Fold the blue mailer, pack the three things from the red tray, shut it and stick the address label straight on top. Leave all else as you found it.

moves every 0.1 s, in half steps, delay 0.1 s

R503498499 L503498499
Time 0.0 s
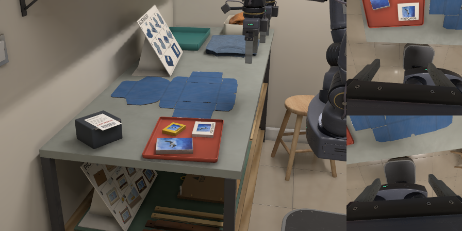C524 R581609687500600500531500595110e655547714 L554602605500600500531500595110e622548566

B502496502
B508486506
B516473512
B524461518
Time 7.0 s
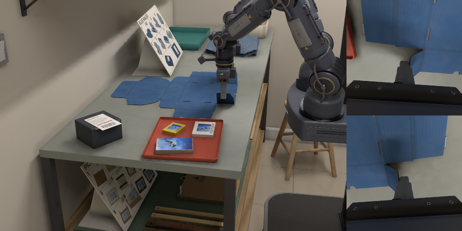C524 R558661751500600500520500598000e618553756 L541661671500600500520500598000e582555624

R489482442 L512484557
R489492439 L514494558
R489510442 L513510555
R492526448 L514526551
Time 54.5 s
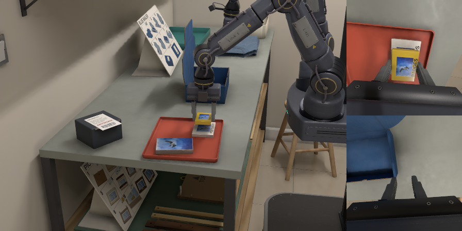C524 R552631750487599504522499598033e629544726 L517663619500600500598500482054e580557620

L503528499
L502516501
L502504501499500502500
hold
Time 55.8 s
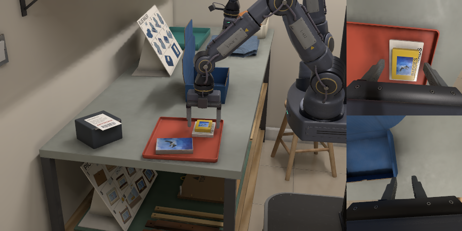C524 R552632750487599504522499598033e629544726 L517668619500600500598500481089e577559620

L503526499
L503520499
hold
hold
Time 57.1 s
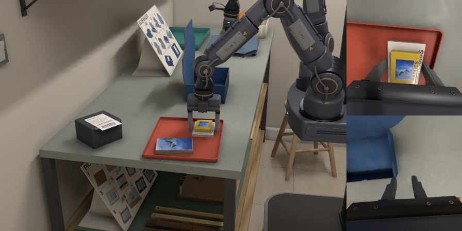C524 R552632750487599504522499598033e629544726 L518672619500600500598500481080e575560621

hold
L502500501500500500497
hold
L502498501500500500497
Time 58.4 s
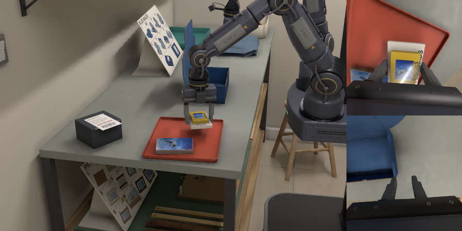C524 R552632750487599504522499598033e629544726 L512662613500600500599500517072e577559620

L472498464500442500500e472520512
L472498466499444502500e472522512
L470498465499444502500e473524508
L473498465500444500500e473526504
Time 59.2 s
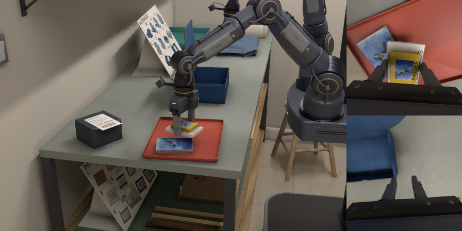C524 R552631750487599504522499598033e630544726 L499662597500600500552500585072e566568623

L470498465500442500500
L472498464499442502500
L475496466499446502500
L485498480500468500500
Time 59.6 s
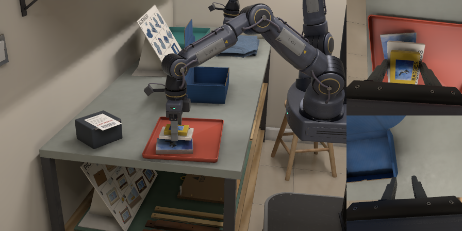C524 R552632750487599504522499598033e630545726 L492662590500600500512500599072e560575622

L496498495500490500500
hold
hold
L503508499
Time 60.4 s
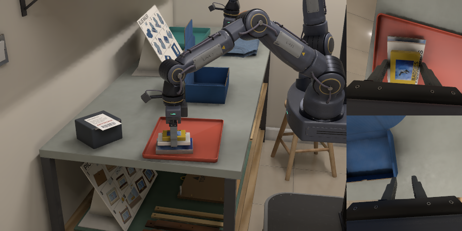C524 R552632750487599504522499598033e630545726 L491666588500600500502500600072e557579621

hold
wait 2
L502496501502500501529
hold
L503498499500500500500
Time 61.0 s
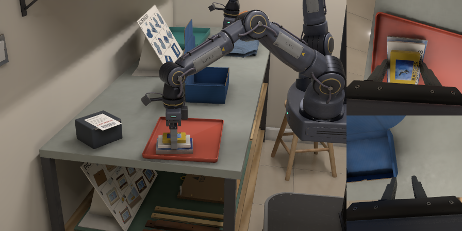C524 R552632750487599504522499598033e630545726 L491667588500600500502500600072e556580620

L503498502
hold
hold
L502508501
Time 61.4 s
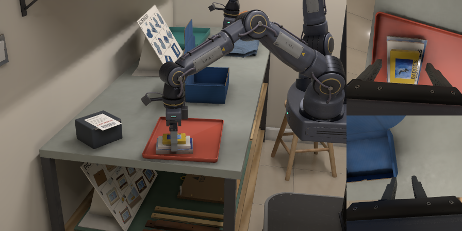C524 R552632750487599504522499598033e630544726 L491667588500600500502500600101e557580620

L502526501
L503530499
L501516498
hold
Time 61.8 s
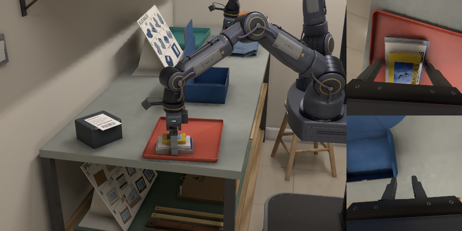C524 R552632750487599504522499598033e629545726 L491672588500600500502500600101e555582620

L502498501
hold
L502498501500500500497
hold
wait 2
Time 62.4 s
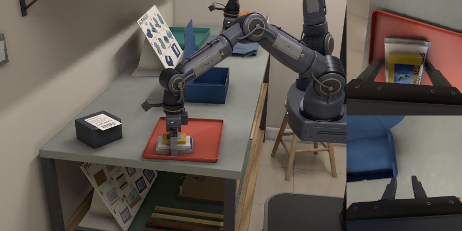C524 R552632750487599504522499598033e630545726 L491672588500600500502500600101e555582620

L502496501500500500497
L502496501500500500497
L502498501500500500497
L503498499499500502497
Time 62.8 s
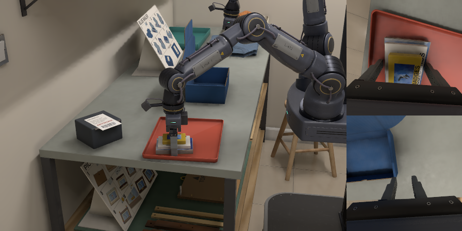C524 R552632750487599504522499598033e630545726 L491672588500600500502500600095e555582620

L503498499499500502497
L503498502500500500497
L502498501500500500497
L502498501500500500497
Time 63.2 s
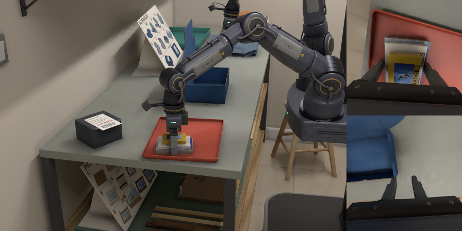C524 R552632750487599504522499598033e630545726 L491672588500600500502500600089e555582620

L503498499500500500497
L502498501500500500497
hold
L502498501500500500497
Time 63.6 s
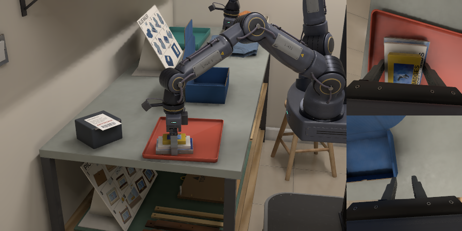C524 R552632750487599504522499598033e630545726 L491672588500600500502500600084e555582620

hold
L503498499500500500497
L503498499500500500497
L502498501500500500497
L502478501500500500497
L502442501500500500497
L502414501500500500497
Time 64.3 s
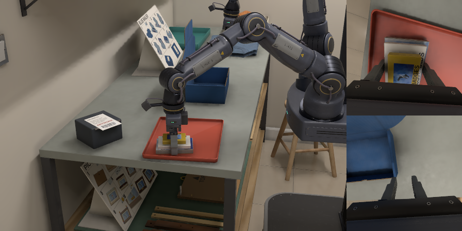C524 R552632750487599504522499598033e630545726 L491671588500600500502500600081e556581620

L502404501500500500497e518474505
L505408506500504500500
L510414517500512500497
L518426534500526500500
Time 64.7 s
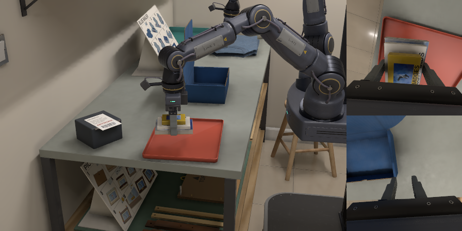C524 R552631750487599504522499598033e630544726 L491653588500600500504500600081e560575621

L524448553500542500500
L531470565500550500497
L533486569500554500500
L533494569500554500500
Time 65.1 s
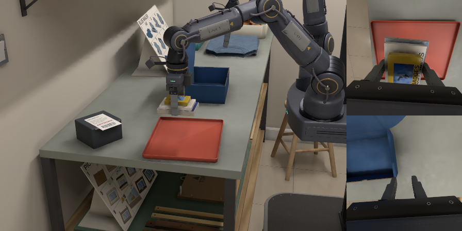C524 R552632750487599504522499598033e629544726 L496641598500600500530500595081e568566624

L532496570500554500500
L532496570500554500500e532476517
L531496568500554500500e530478516
L531498568500554500500
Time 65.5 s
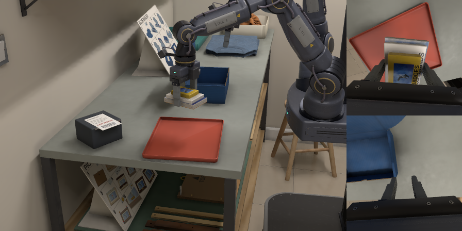C524 R552632750487599504522499598033e629545726 L502641613500600500565500576080e576559627

L531498568500552500500
L533498569500552500500
L533496569500554500500
L532496570500554500500
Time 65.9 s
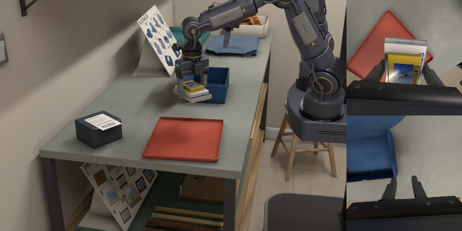C524 R552632750487599504522499598033e629545726 L509641627500600500590500544080e583555629

L532496573501552498500
L534498581501550498500
L535498597500550500500e515492525
L537496613500544500500e512496535
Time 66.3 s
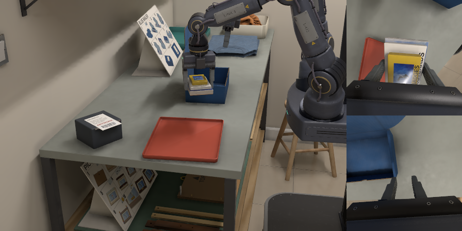C524 R552632750487599504522499598033e629545726 L515641643500600500600500506081e587552630

L535498619500530500500e507500543
L532500624500518500500
L528498626
L526498625
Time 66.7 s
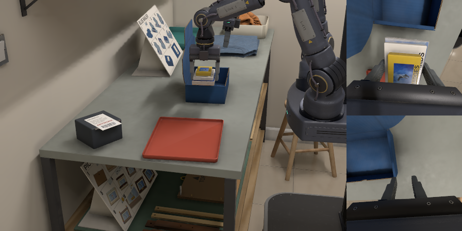C524 R552631750487599504522499598033e629544726 L523641669500600499598500481080e589552639

L526498625
L525502619
L522510617e496528573
L516518603e496532570
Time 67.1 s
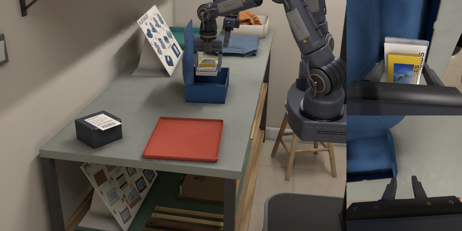C524 R552632750487599504522499598033e629544726 L528641695500600499598500481080e588556653

L513526591e491536562
L509524564e491528545
L504510527
hold
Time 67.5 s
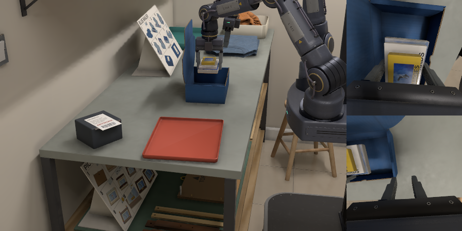C524 R552632751487599504522499598033e629545726 L531646715500600499598500481080e587563666

hold
L502498497502500501500
hold
hold
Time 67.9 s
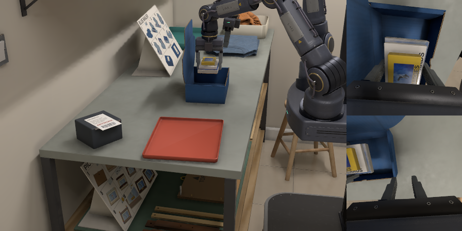C524 R552632750487599504522499598033e629544726 L531647715500600500598500481080e587563666

L501538498
L500578500
L501598498
L501592498
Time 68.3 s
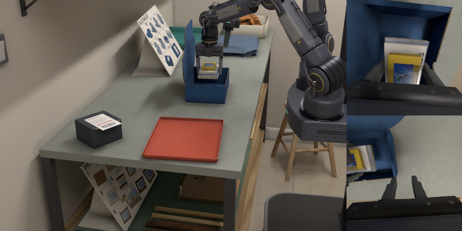C524 R552632750487599504522499598033e629544726 L531655716500600500598500481080e585565668

L501570498
L501548498
L501522498
hold
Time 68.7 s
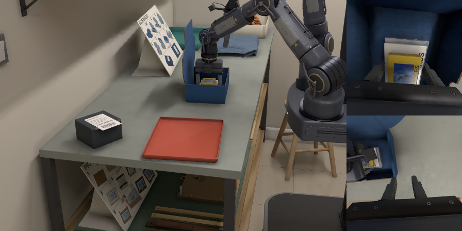C524 R552632750487599504522499598033e629544726 L530671716500600500598500481080e581571672

hold
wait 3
L502498497
hold
hold
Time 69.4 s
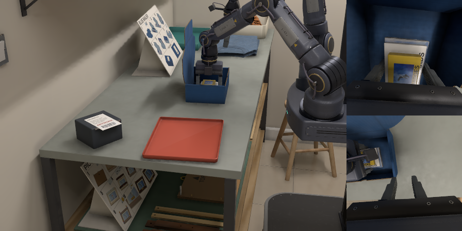C524 R552632750487599504522499598033e629544726 L531672715500600500598500481080e580571672

hold
R501498498500500500507 L501498498500502500516
hold
L501498498500500500500
hold
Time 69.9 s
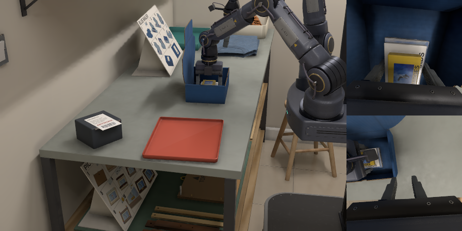C524 R552632750487599503522499598033e629544726 L531672715500600500598500480087e580571672

hold
hold
R497492501500486500500 L501474498
R488482504501462498500 L501432498e521476488
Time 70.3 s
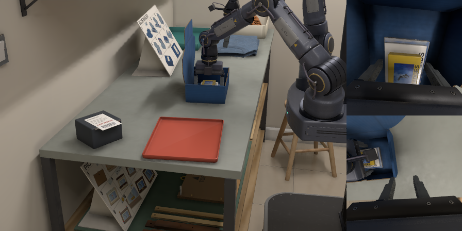C524 R552631750487599503521499598040e629544726 L531672715500600500598500480096e580571672

R482474509502446497500 L501400498
R479472510503442495500 L501394498
R477472509503440495500 L500392490
R477474509503440495500 L494396477
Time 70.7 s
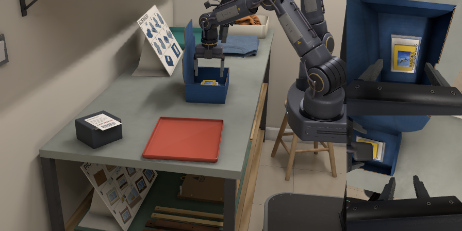C524 R548626753489599500482498598040e627545730 L530652715500600500598500480096e585565668

R479472510503440495500e470510508 L486408457
R479472510503440495500e471510507 L479424435
R479472510503438495500e470510508 L472432418
R479474510502440497500e470512511 L471440412
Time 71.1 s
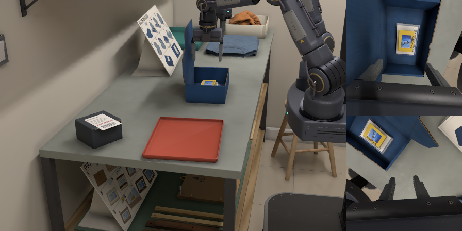C524 R543621755493600498441497581040e621547733 L527633705500600500598500480096e587558659

R477474509502440497500e467514509 L471442412
R474474509503440495500 L472444413
R466472511505440496500 L466444416
R454474510502440497500 L457444422
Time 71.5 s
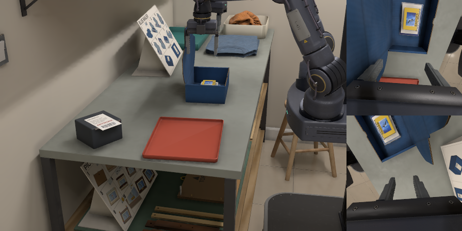C524 R537615757498600498412499547040e614550735 L520621686500600500598500480096e588554648

R437482508502452497500 L441456452
R414494502501474498500 L420472493
R422502497500490500500 L427486515
R461504497 L462496513
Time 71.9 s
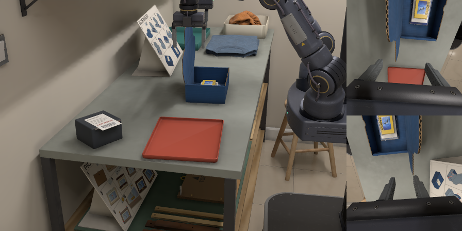C524 R521613759500600499402500520040e599559737 L505613679500600500598500480096e579559646

hold
R507494497502500501500
hold
hold
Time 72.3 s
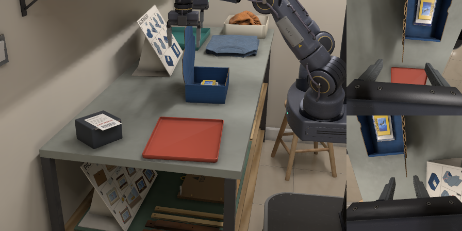C524 R519612759500600500402500520040e594562737 L503612680500600500598500480096e575563649

R501500498
hold
R502498497 L503500499
hold
L503500499
hold
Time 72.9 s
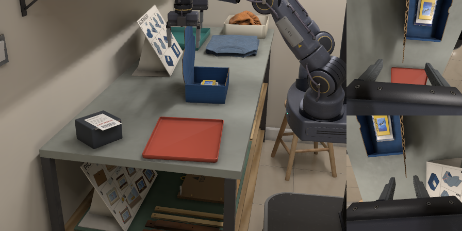C524 R519613758500600500402500520040e594563737 L503613680500600500598500480096e575563649

hold
R500538500500500500490 L503538499500500500460e503500507
R497574501500498500500 L501576498500498500460
R497582501 L500584500500498500460
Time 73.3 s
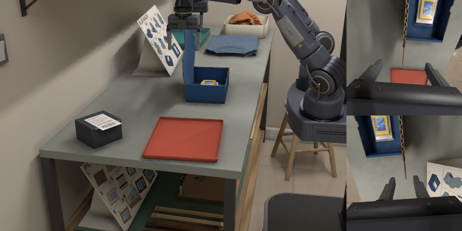C524 R518618758500600500402500520040e594562737 L503618680500600500598500480096e575563649

R500564500 L500564500
R503534499e495504494 L503534499
L504510498500500500460
L503498499500500500461
